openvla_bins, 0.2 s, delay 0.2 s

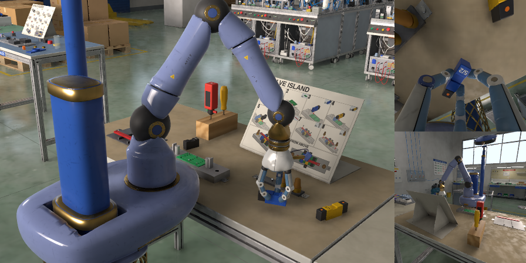R 230 185 1365, 0 94 35, -35 33 -88, 28, tips 0 -22 150, 19 11 148, -19 11 148. Base. Camera 716, 0 -93 -36

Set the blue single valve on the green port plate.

116 115 139 128 81 109 24 128 128 128 128 128 128 128 128 128 128 128 128
